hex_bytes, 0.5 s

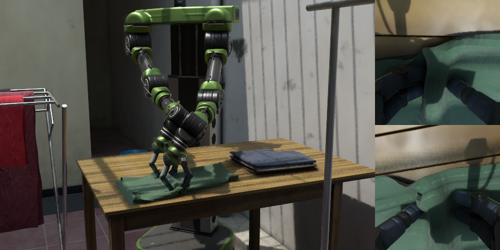R -99 507 1679, 1 100 0, 95 -1 30, 34, tips 0 -25 146, 12 27 147, -12 26 147. L -47 507 1503, 0 100 0, -95 0 -30, 25, tips 0 20 143, 12 -22 145, -12 -22 145. Base. Camera 1328, 0 18 98, 100 1 0

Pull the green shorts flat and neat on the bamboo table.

800800800800800800EAF8008877E58007867EB80078F7EC800800800800800800E3E80081982080080580480080780C800800800
